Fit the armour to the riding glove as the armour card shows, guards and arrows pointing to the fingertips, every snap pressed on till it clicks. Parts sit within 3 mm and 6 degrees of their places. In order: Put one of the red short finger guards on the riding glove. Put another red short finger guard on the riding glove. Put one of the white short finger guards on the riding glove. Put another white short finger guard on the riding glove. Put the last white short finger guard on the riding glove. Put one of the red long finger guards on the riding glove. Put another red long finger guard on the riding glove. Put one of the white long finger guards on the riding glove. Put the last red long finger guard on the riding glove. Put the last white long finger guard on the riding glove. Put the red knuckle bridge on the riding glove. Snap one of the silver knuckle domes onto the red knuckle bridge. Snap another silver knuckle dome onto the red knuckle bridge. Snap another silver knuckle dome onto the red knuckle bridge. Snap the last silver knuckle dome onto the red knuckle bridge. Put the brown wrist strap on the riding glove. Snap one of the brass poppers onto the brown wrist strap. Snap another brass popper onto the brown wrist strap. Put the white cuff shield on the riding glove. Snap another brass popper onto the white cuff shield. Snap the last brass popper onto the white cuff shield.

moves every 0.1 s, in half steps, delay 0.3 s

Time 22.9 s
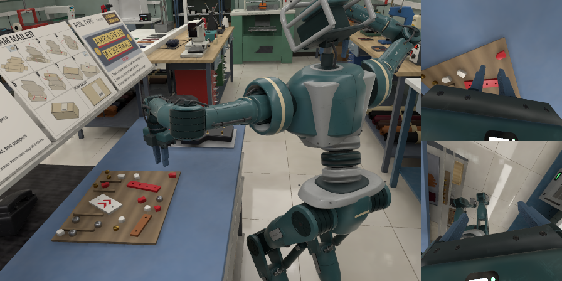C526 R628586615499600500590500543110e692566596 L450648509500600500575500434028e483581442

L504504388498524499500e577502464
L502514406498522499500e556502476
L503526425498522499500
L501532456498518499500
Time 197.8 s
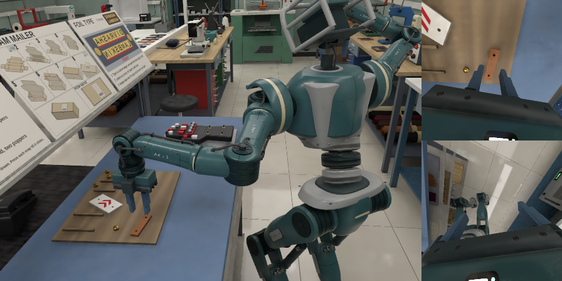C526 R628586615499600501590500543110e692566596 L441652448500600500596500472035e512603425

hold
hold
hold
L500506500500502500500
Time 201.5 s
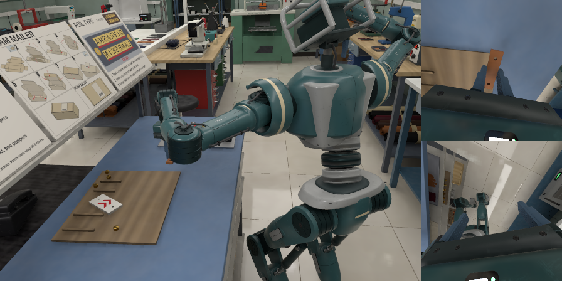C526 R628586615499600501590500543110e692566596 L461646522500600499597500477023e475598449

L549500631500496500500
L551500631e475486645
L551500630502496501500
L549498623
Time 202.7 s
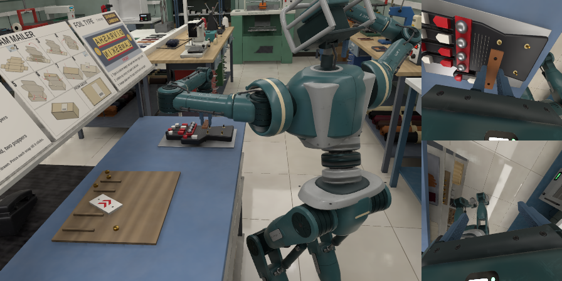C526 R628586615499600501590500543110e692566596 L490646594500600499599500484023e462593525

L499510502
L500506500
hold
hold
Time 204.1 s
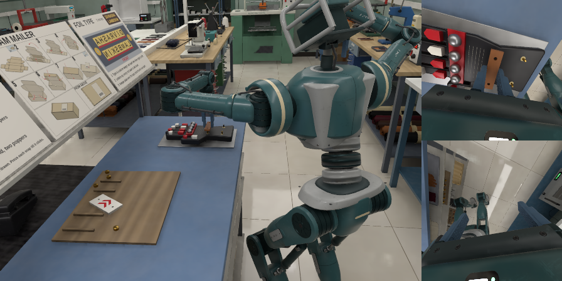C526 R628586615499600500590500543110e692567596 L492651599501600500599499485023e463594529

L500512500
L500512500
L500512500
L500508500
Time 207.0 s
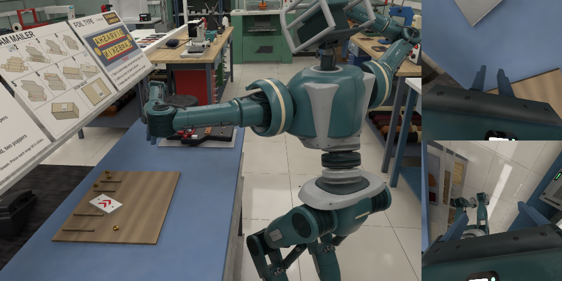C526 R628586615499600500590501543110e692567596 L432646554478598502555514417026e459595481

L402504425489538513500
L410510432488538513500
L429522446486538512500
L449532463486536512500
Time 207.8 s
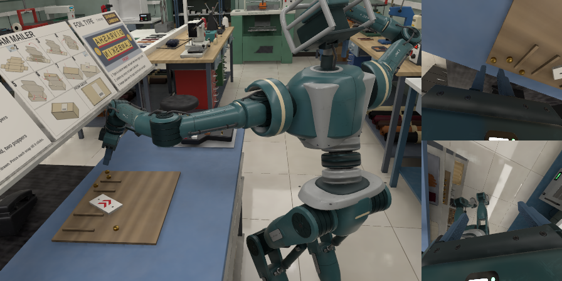C526 R628586615499600500590500543110e692567596 L396651527462593502502503400026e464596467

L499504502500502500500
hold
L500500500500500500500
hold
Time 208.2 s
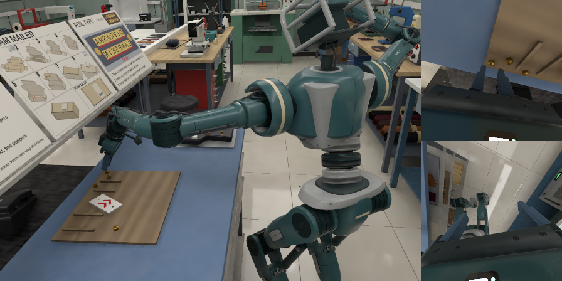C526 R628586615499600500590500543110e692567596 L395656526459591502494500400026e464597466

hold
L501506503500494500500
L501512504500492500500
L498518506500494500500
L493518502
L494516500
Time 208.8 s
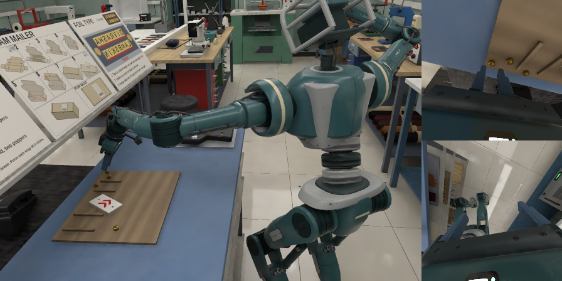C526 R628586615499600500590500544110e692567596 L395656526460591502495500400026e464597467

L494514500
hold
L497504501
hold
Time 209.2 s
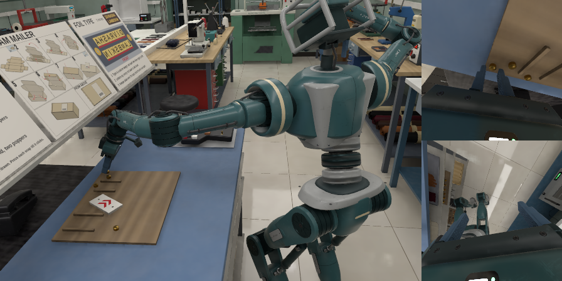C526 R628586615499600500590500544110e692567596 L394660527460591501498500400026e463597469

L500502500500500500481
hold
hold
hold
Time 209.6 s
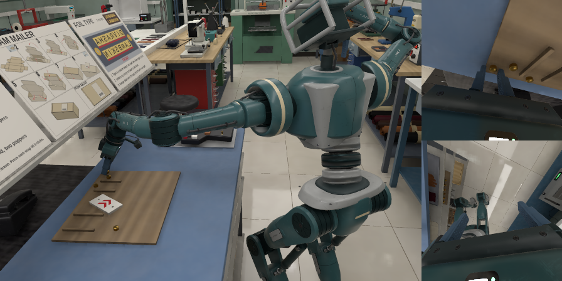C526 R628586615499600500590500543110e692567596 L393661527460591501498500400026e463597469

hold
hold
L500500500
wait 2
L500486500
L502470501500498500500
L517448507501492498500
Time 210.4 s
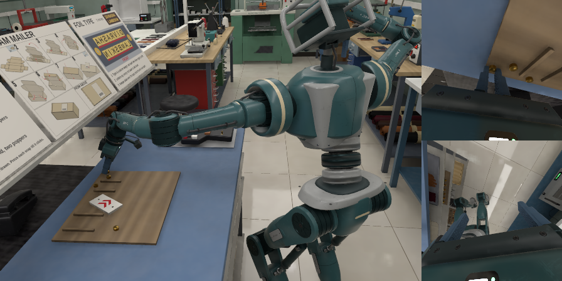C526 R628586615499600500590500543110e692567596 L393661527460591501498500400014e463597469

L534436517501482496500
L553448538502474494500
L565472559502468492500
L583490577502466492500
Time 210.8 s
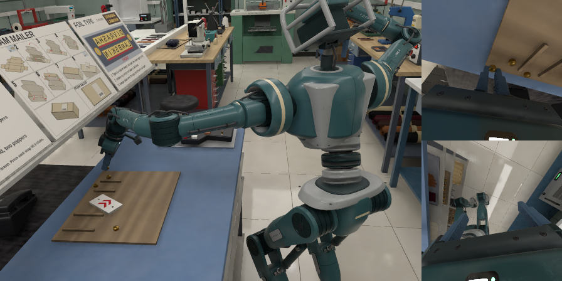C526 R628586615499600500590500543110e692567596 L395655528460592500500500400014e463597469

L596496581502464494500
L604492583502464494500
L604488581502464494500e483496572
L604492583499464496500e485494581
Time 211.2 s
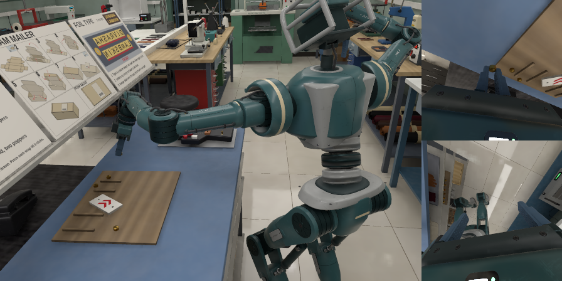C526 R628586615499600500590500543110e692567596 L408648539465593494521502402014e461597474

L606498584499464496500e488498591
L604500583499464497500e495502595
L604500581499464497500e502502599
L604500583499464497500e509502604
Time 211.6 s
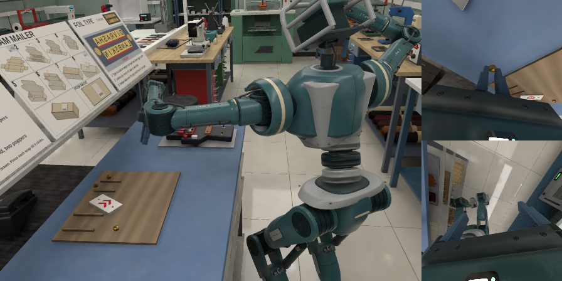C526 R628586615499600501590500543110e692566596 L430646556471595486546501411014e458596489

L604502583498464499500e517494606
Re500498500 L606500584498464499500e526472609
L604498581497464501500e538456611
L597498577497464501500e546458605
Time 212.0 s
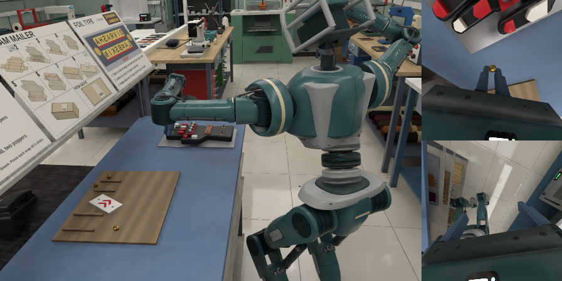C526 R628586615499600501590500544110e692567596 L452646573477595478567499426014e458597510

L590500573497464501500e551472596
L579500563497464503500e551488583
L570500552495464503500e551490571
L554500540495466503500e546490559
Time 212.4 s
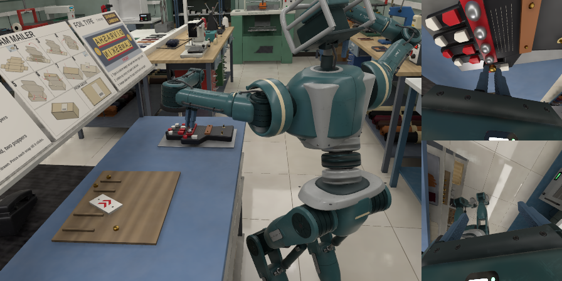C526 R628586615499600500590500543110e692567596 L471646588483594472582498443014e466590533

L542500532496466505500e539494544
L527504519496472505500e526502529
L517508512497480503500
L506508506497490501500
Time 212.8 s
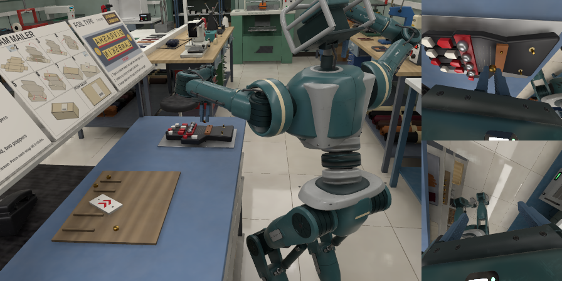C526 R628586615499600500590500543110e692567596 L487646600490593464594498467014e476587548

L503506503
L500504500500498500500
hold
L498502499
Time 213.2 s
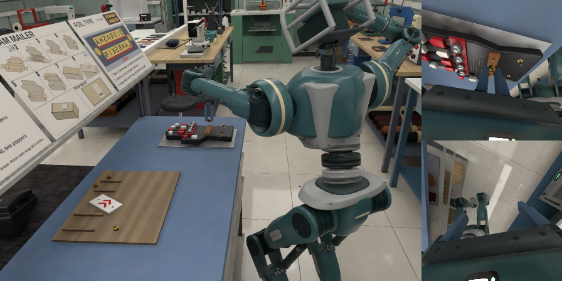C526 R628586615499600501590500543110e692567596 L493647605494591460599500484014e481588553

hold
hold
hold
L501504498
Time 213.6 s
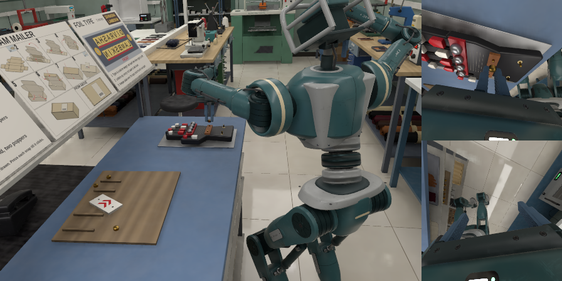C526 R628586615499600500590500543110e692567596 L493647605494591460599500485014e481588553

L501510498
L500514500
L500514500
L500512500
L500512500
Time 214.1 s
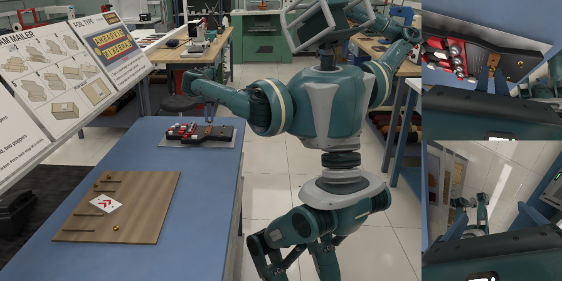C526 R628586615499600500590500543110e692567596 L493648604494591460599500485014e480589553

L500510500
hold
hold
hold
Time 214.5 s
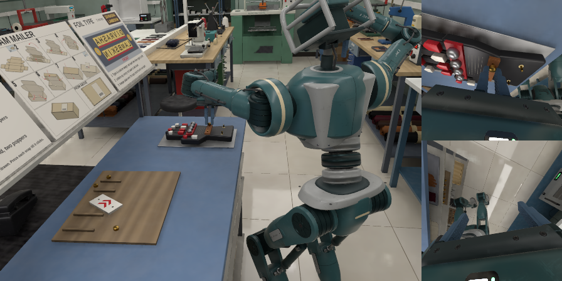C526 R628586615499600500590500543110e692567596 L493651604494591460599500485014e480590553

hold
L501500498498500499510
L501500498498500499506
hold
hold
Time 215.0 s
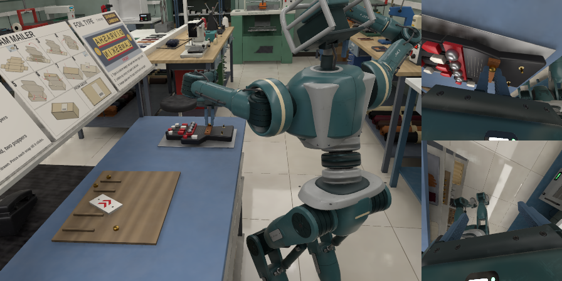C526 R628586615499600500590500543110e692567596 L493652604494592460599500485014e480590553

L499496502
L500488500
L499484502509500499500
L499488504524500497500
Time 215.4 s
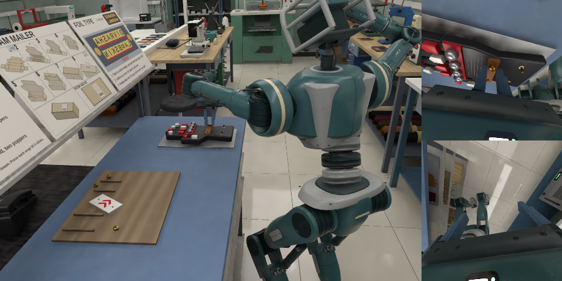C526 R628586615499600500590500543110e692567596 L493652604494591459599500485020e480591554

L500496506535500496487
L502500507537500495500
L502502507538500493500e459492443
L500502506538500493500
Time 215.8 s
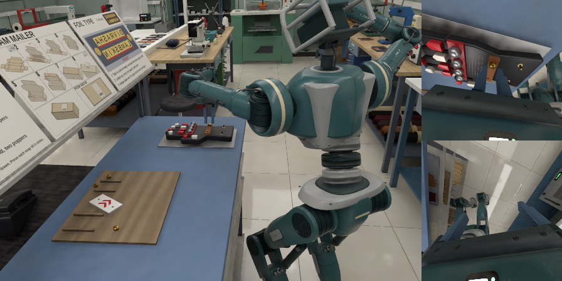C526 R628586615499600500590500544110e692567596 L493649605495595470599500485018e478589550

L501506504529500495500
L501516503516500497500
L501524503
L500528500
